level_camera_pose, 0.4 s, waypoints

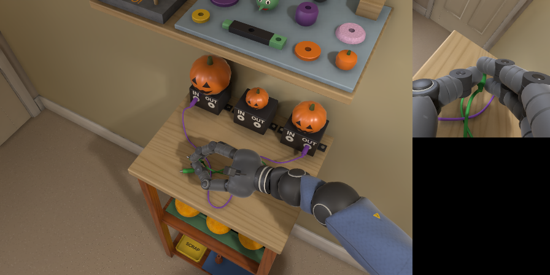R -37 780 470, -79 38 49, 28 -48 83, 0, tips 0 -10 176, 15 3 177, -15 15 179. Base. Camera 864, -2 82 57, 100 3 0
R491695368421538549528452583000t500500500i500500500m500500500 B500500500

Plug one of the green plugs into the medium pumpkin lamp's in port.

R493695371439538570551451571000t500510495i500496498m500488495
